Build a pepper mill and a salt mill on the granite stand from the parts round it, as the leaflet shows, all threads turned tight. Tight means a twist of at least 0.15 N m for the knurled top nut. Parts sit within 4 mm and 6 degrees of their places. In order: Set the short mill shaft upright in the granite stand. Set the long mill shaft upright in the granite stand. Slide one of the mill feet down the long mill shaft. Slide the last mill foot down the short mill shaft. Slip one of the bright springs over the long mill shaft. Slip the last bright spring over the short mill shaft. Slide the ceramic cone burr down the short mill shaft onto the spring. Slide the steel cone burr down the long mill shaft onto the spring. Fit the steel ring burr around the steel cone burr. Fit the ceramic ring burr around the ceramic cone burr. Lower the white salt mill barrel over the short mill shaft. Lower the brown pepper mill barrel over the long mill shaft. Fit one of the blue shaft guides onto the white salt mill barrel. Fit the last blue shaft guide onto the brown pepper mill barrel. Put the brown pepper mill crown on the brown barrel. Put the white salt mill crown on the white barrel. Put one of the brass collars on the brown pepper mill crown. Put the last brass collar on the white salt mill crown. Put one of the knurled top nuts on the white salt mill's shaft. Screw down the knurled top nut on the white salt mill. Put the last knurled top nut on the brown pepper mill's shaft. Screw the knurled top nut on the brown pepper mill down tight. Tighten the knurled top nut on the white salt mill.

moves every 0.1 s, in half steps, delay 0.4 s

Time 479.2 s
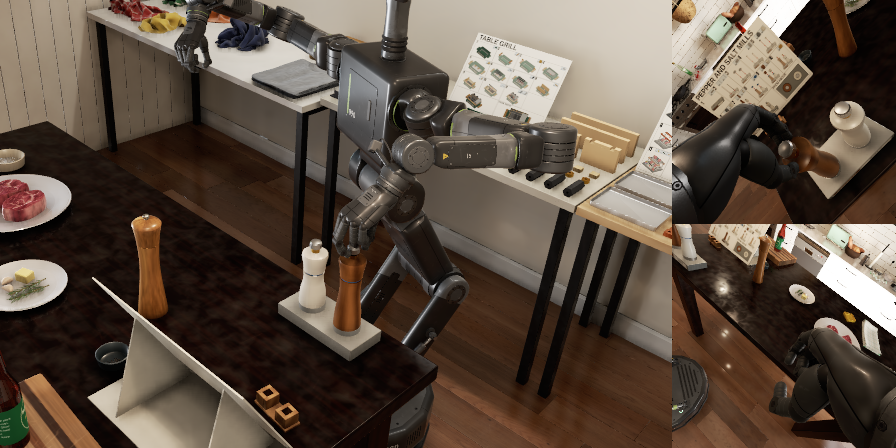C533 R415693747523597489458500409015t517526607i518568607m506544574r490540566l479539560e471676814 L521709555500600500582500557031t515476624i524430626m507431625r490460566l478461560e617662585

L499500498500450500500
L499500498501482497500
hold
Lt500494500i500507500m500504501
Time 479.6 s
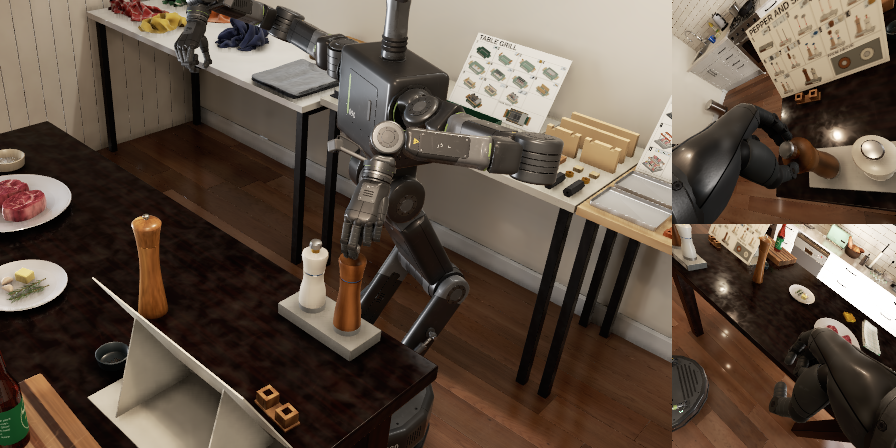C533 R415693747523597489458500409015t517526607i518568607m506544574r490540566l479539560e471676814 L520709555499600499516501599031t515476624i524430626m507431625r490460566l478461560e602669573

hold
Lt500495500i500507499m500505500
Lt500500499m500506500
Li500502500m500506500
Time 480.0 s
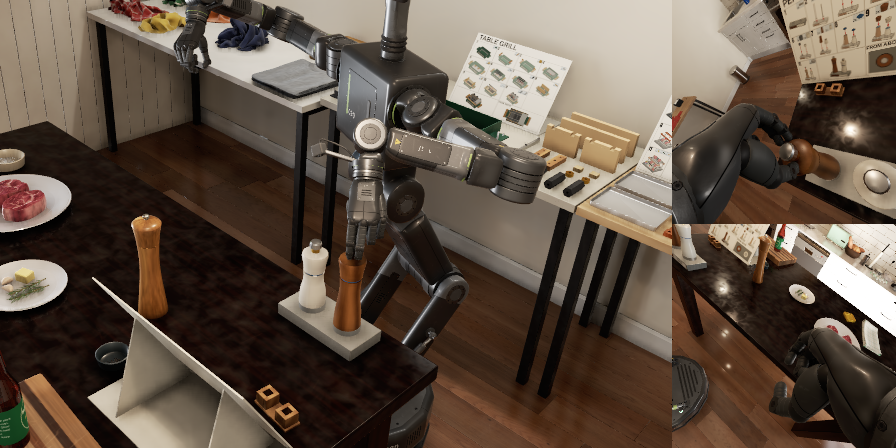C533 R415693747523597489458500409015t517526607i518568607m506544574r490540566l479539560e471676814 L520709555499600499502501600031t515476624i524431626m507431625r490460566l478461560e599672571

Li500501500m500506500
Lt501493499i499503499m499501499
Lt501486497i499506498m499503497r500500497l501500497
Li499505498
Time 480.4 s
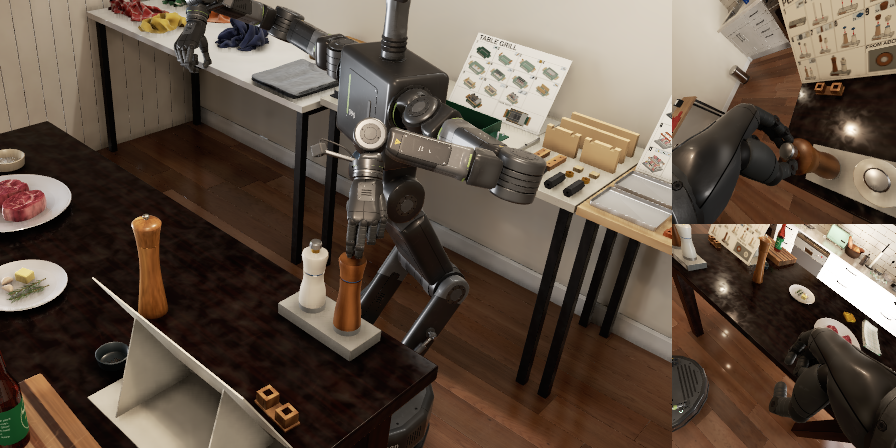C533 R415693747523597489458500409015t517526607i518568607m506544574r490540566l479539560e471676814 L520709555500600500503500600021t515473624i524437626m507437626r490460566l478461560e599672571

Lt501488497i499506498m500505498r500500497
L500498500500520500500i499507498r500500497l501499497
L500498500500558500500e560460538
L501498502500590500500t501488497m500505498r500500497l500500498
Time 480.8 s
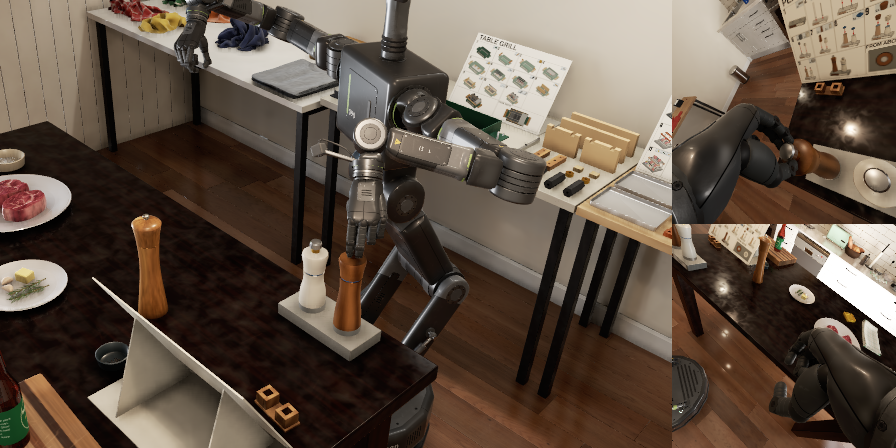C533 R415693747523597489458500409015t517526607i518568607m506544574r490540566l479539560e471676814 L520709555500600500503500600019t515472624i524438626m506438625r490460565l479461559e599672571

L503498501500606500500t501486496i499508497r500499497l500500498
L503498501501606502500t501484495i498509497m500506497l500500498
L499498498501600502500r500499498l500499498
L497498497499592503500
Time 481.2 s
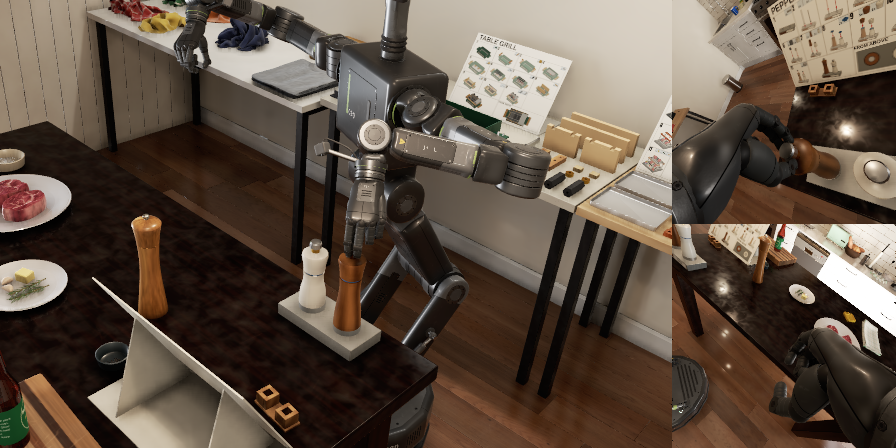C533 R415693747523597489458500409015t517526607i518568607m506544574r490540566l479539560e471676814 L520709555500600500519500598018t515471624i524438625m506439625r490460561l479460555e604668574

L497498497499590503500r499499499l500499499e509524501
L499498496501590502500
L499498498501594502500e477544472
L499500498500600500500r500499499l500499499
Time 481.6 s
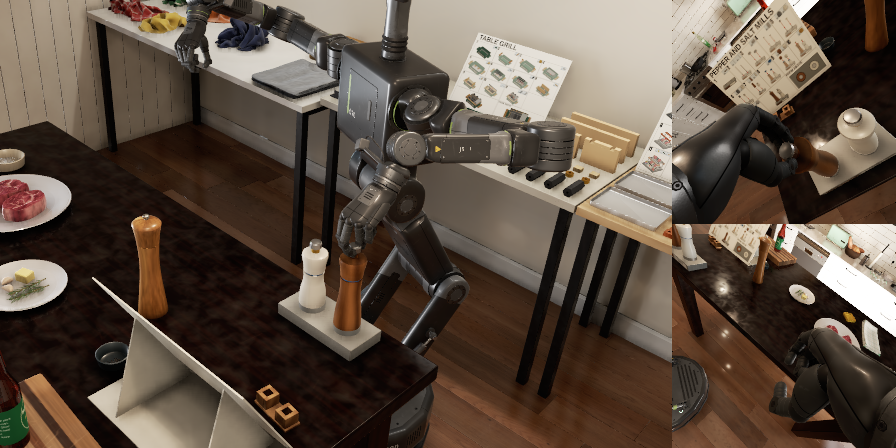C533 R415693747523597489458500409015t517526607i518568607m506544574r490540566l479539560e471676814 L520709556501600500583499556018t515471624i524438625m506439625r490459558l479460552e617661585

L498498501498606501500
L498498501498610501500
L497498499500610500500
L497500499499606498500t500485495r500499500
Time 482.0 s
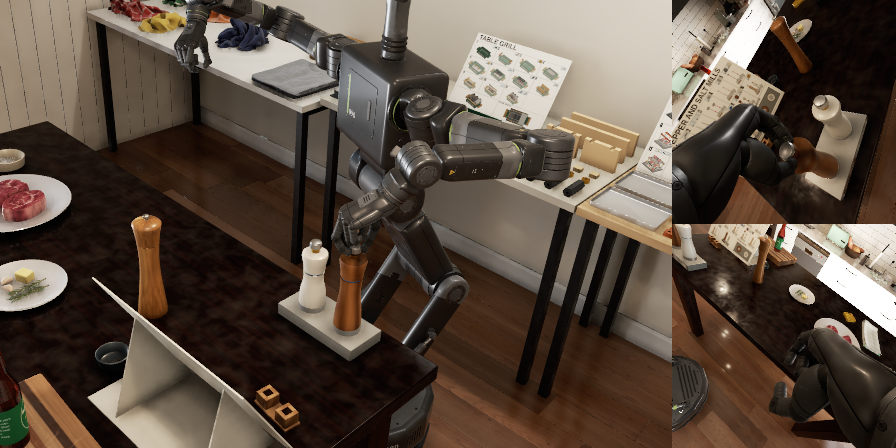C533 R415693747523597489458500409015t517526607i518568607m506544574r490540566l479539560e471676814 L521709555500600500600500504018t515471624i524438625m506439625r490459557l478459552e616666583

L498498501499582498500
L500498500499540498500
Lt500487497i499508498m500505498
L503498501t500490498i499507498m500504499
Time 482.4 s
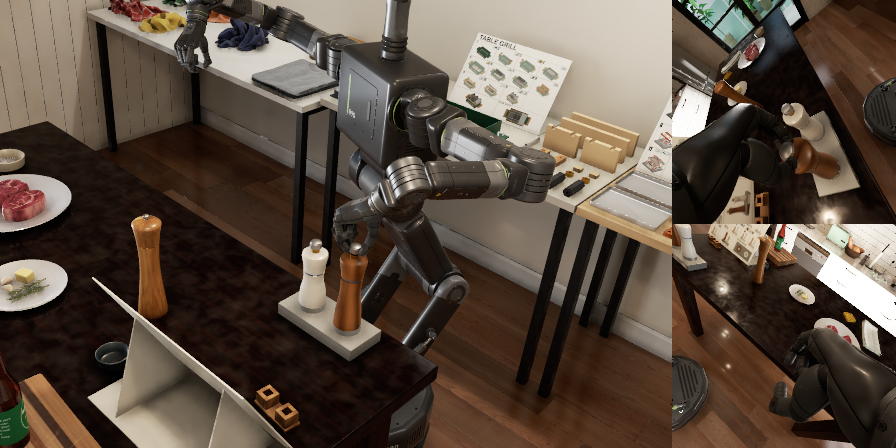C533 R415693747523597489458500409015t517526607i518568607m506544574r490540566l479539560e471676814 L521709555499600500576501435018t515471624i524438625m506438625r490458556l478458551e603673573

hold
hold
Li499506498
Lt500495499i499503499m500502499
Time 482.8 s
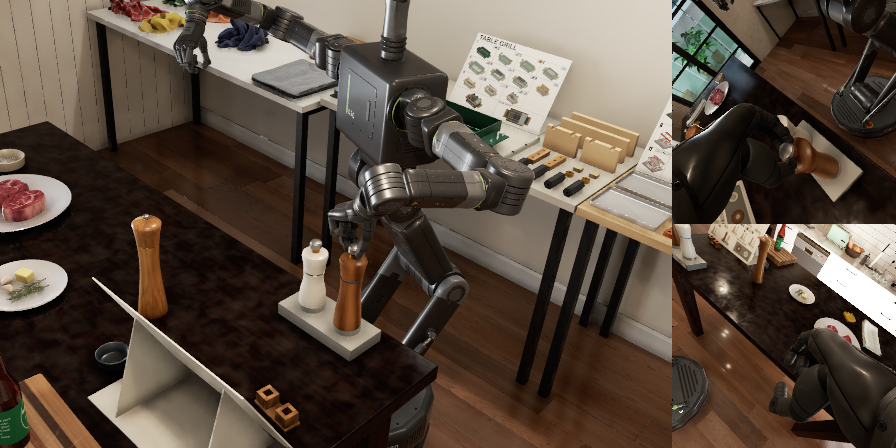C533 R415693747523597489458500409015t517526607i518568607m506544574r490540566l479539560e471676814 L520709555499600500548501412018t514471624i524438625m506438625r490457556l478458551e593676568

L500498500500502500500t500501500i500499500m500499500
hold
Lt500502500i500499500m500498500
Lt500502500i500498500m500498500
Lt500503500i500497500m500497500
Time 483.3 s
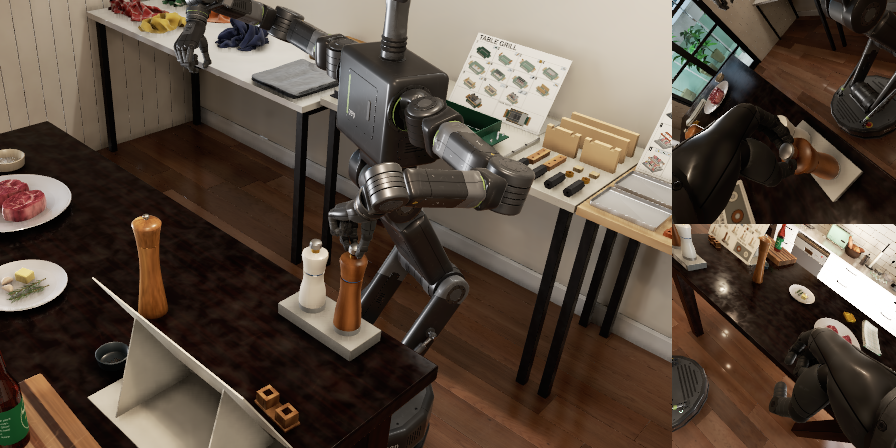C533 R415693747523597489458500409015t517526607i518568607m506544574r490540566l479539560e471676814 L520709555500600500548500412019t514471624i524437625m506438625r490457556l478458551e593676568

Lt500503500i500495500m500495500r500500503l500500502
L498500501t501502500r500500504l501502505
Lr500501503l500501503
Lr500502506l501502505
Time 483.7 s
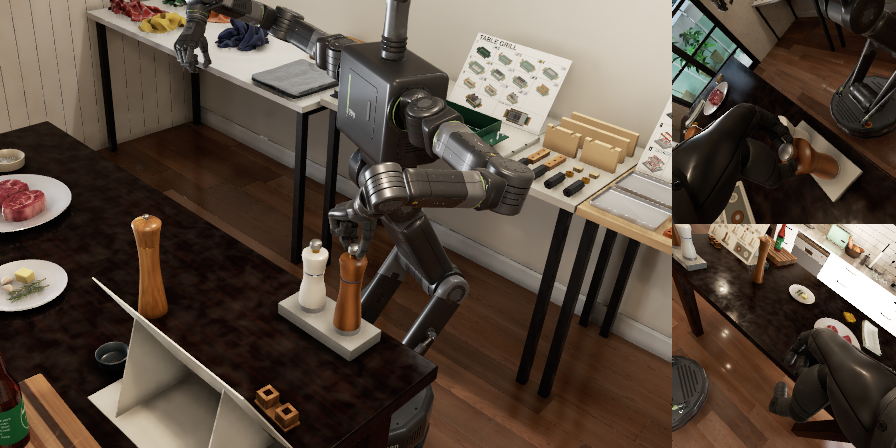C533 R415693747523597489458500409015t517526607i518568607m506544574r490540566l479539560e471676814 L520709555500600500547500412025t514474624i524434626m506434625r490457556l478458551e593676568

L500498500
L500496500r500500503l501501504
L500496500500474500500r500500502l500500502
L498498501500432500500
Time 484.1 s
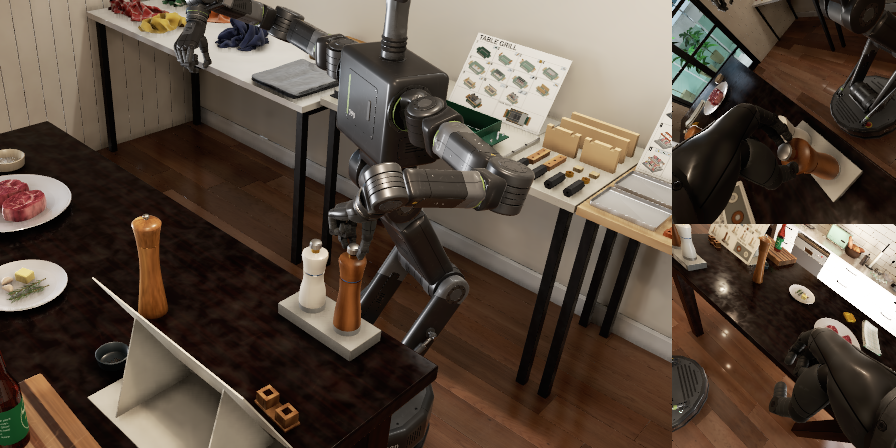C533 R415693747523597489458500409015t517526607i518568607m506544574r490540566l479539560e471676814 L520709555500600500547500412030t515476624i524431626m506430625r490458560l478459555e593676568

L501498502500402500500
L503498501500394500500r500501501e585472549
L501498502501392502500
L498498501499392503500
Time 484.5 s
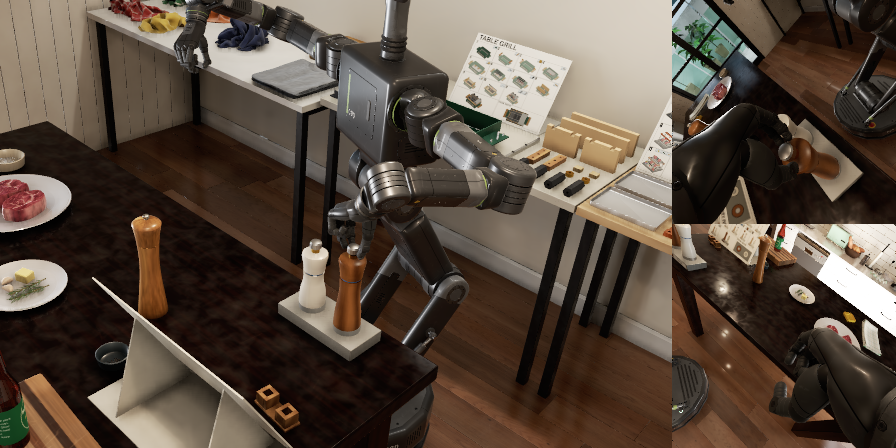C533 R415693747523597489458500409015t517526607i518568607m506544574r490540566l479539560e471676814 L520709555500600500557500418031t515476624i524431626m506430625r490459565l479461559e594676569

L498498501501398502500
L496498501501404502500
L496498501500410500500
L498498501500410500500
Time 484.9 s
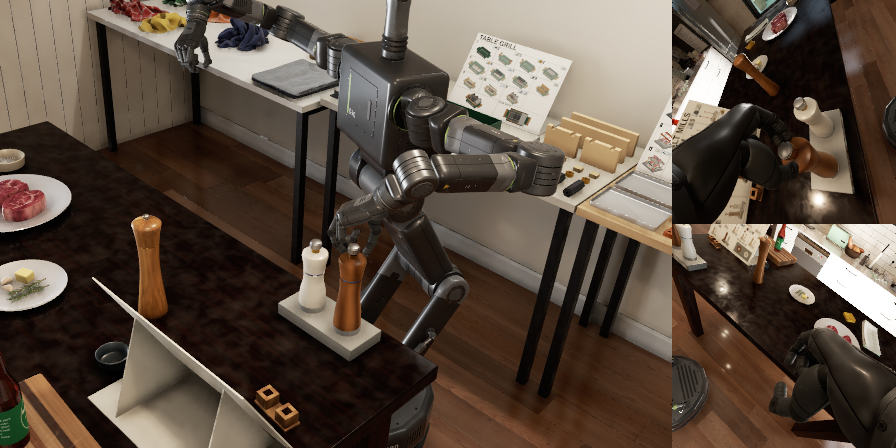C533 R415693747523597489458500409015t517526607i518568607m506544574r490540566l479539560e471676814 L521709555500600500599500487031t515476624i524431626m506430625r490460566l479461559e613669580

L497498499500410500500e492488494
L497500499500406500500
L495500498500398500500
L497500497500394500500
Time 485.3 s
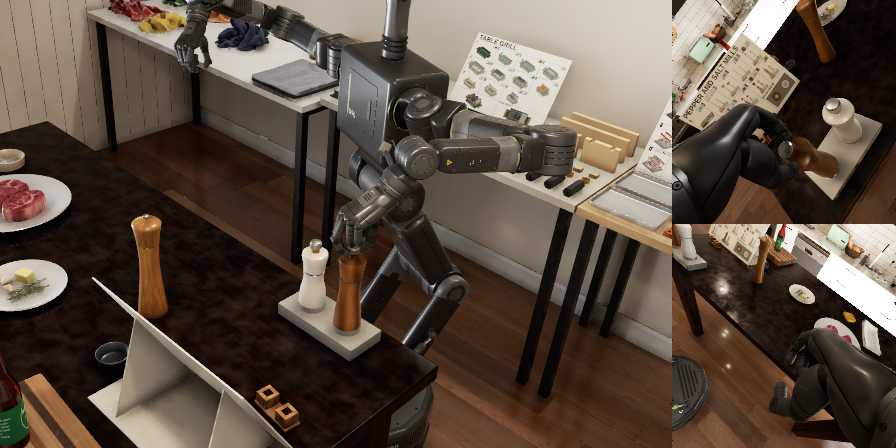C533 R415693747523597489458500409015t517526607i518568607m506544574r490540566l479539560e471676814 L520709555500600500587500550031t515476624i524431626m506430625r490460566l479461559e617662585

L497500497500394500500
L497500499500424500500
L497500499499464498500
hold
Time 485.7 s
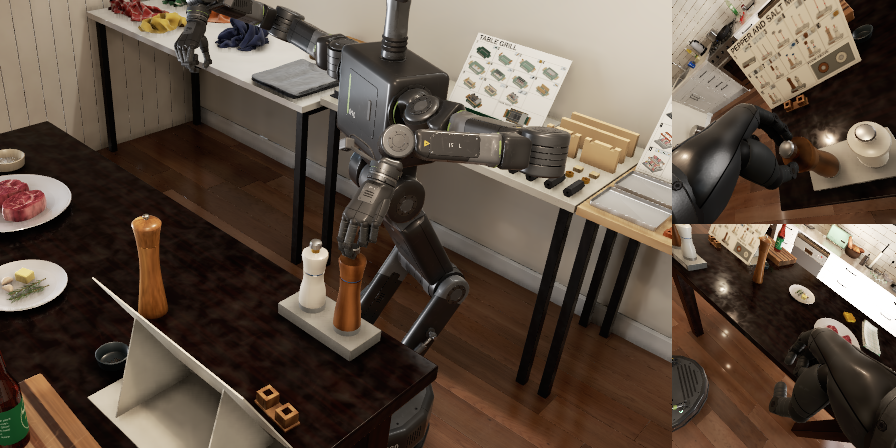C533 R415693747523597489458500409015t517526607i518568607m506544574r490540566l479539560e471676814 L520709555500600500536500593031t515476624i524431626m506430625r490460566l479461559e609665578

Lt500499500i500502500m500502500
Lt500496500i500506500m500505500
Lm500505500
Lt500496500i500506500m500505500
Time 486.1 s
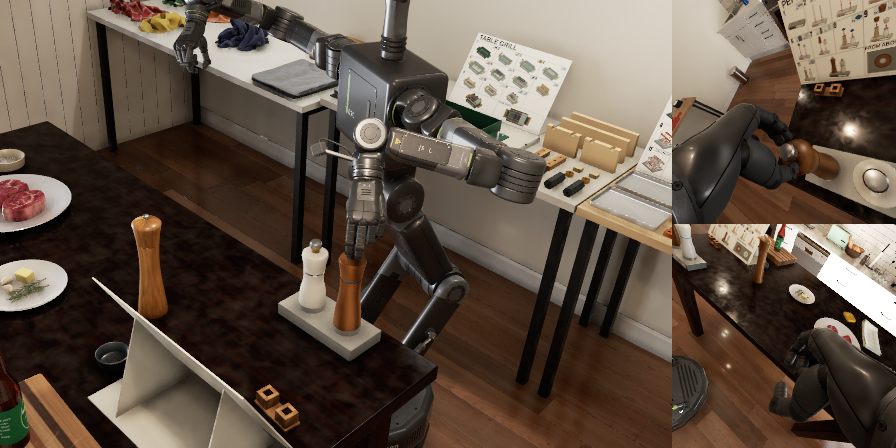C533 R415693747523597489458500409015t517526607i518568607m506544574r490540566l479539560e471676814 L520709555499600499503501600031t515476624i524431626m506430625r490460566l479461559e599672571

Lt500496500i500506500m500505500
Lt500501500i500501500m500505500
Lm500506500
Lm500506500
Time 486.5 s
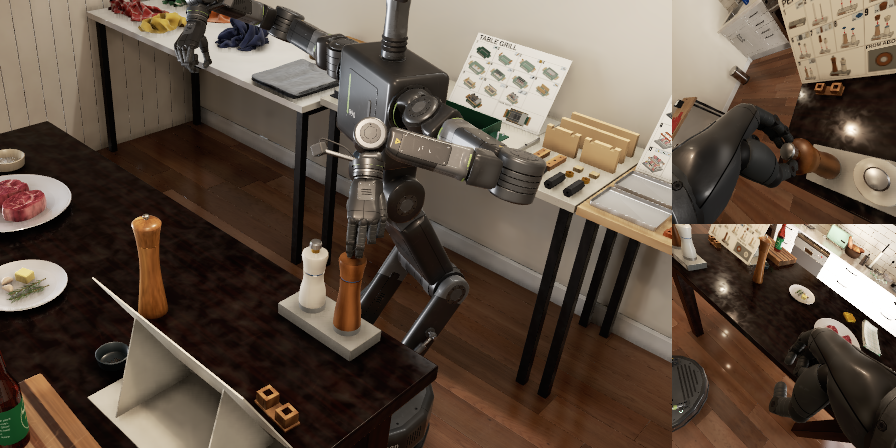C533 R415693747523597489458500409015t517526607i518568607m506544574r490540566l479539560e471676814 L520709555500600499503501600022t515473624i524436626m506435625r490460566l479461559e599672571

Lt501492499i499506499m500502499r500500499
Lt501485497i499508498m500503497r500500497l500500497
Lt501487497l501500497
Lt501487497i499508498m500504498r500500497
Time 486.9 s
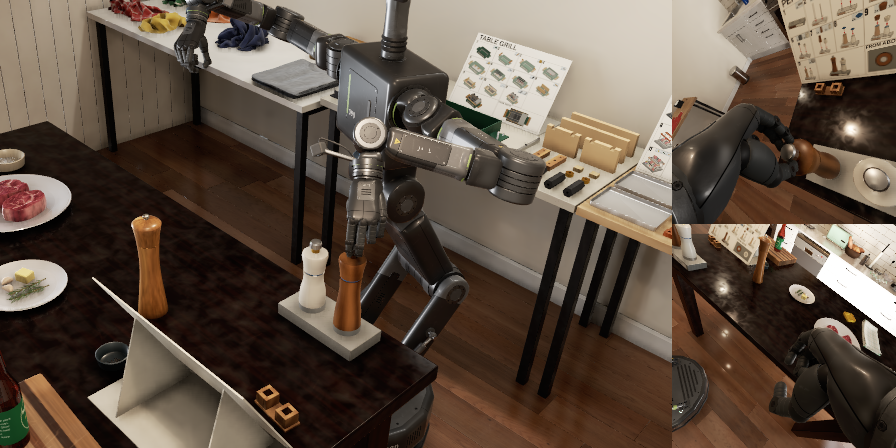C533 R415693747523597489458500409015t517526607i518568607m506544574r490540566l479539560e471676814 L520709555500600500503500600020t515474624i524437626m506441626r490460566l479461559e599672571

L500500500500502500500r500500497l501499498
L500500500500534500500i498509497r500500497l501500498
L500500500500574500500r500500497l500500498e575448550
L502500499500598500500t501486496i498510497m499505498r500500497l500500498
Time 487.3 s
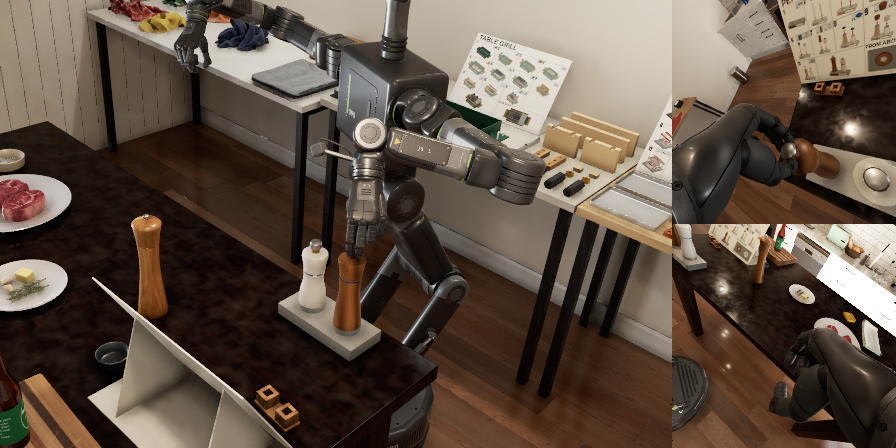C533 R415693747523597489458500409015t517526607i518568607m506544574r490540566l479539560e471676814 L520709555500600500503500600017t515472624i524438626m506441625r490460563l479461557e599672571

L503500501501606502500t501484495i498510497m499506497l500500498
L502500499501602502500t501483494i498511496r500499498l500499498
L499500498501596502500t501483495
L497500497501590502500r500499498l500499499e516516509
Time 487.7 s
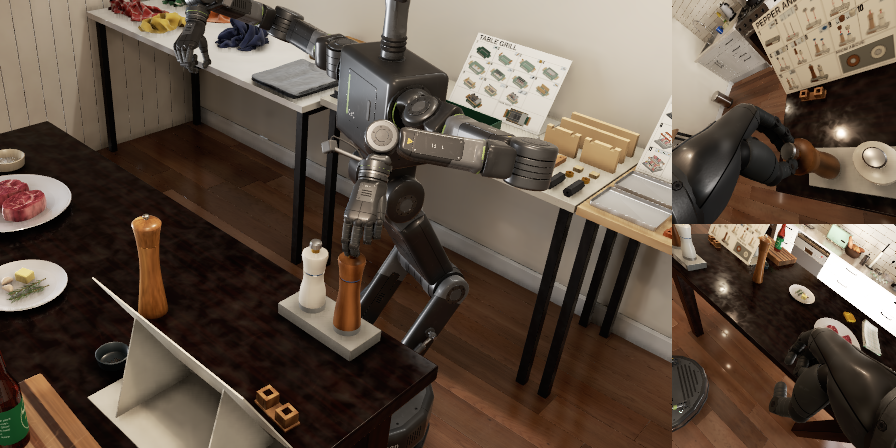C533 R415693747523597489458500409015t517526607i518568607m506544574r490540566l479539560e471676814 L520709555500600500543500590017t515471624i524438626m506441625r490460560l479460554e610664579

L497500497501588502500r499499499l500499499
L497500497498590501500e486540479
L499500498498598501500
L499500498500604500500t502483495m500505498r500498499
